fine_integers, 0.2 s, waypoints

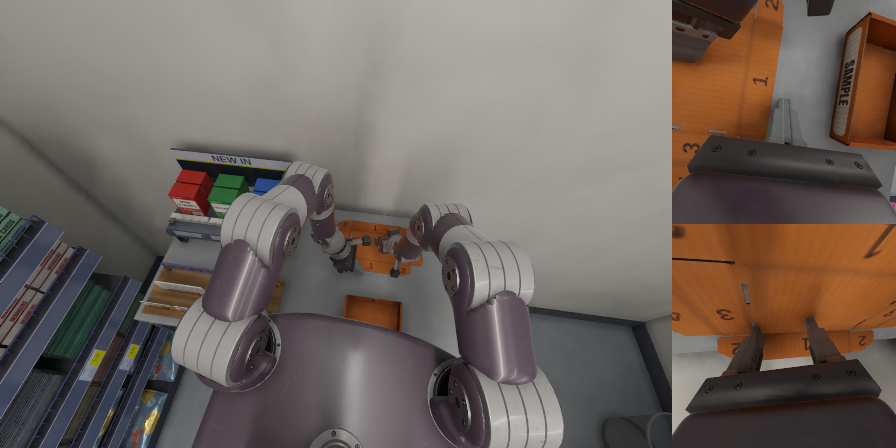R 540 -54 19, 56 21 -80, -35 94 0, 60. L 399 21 30, -5 -50 -86, -99 -5 9, 0. Base. Camera 8 14 930, 52 11 -85, 21 -98 0
54044,-5376,1949,-4402,24624,1474,6002,39893,2097,3029,19665,-18263,4396,0,0,0,0

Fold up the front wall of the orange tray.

53547,-5398,885,-4421,24843,1487,6003,40188,2202,2104,19675,-18266,4413,33,-10,12,3
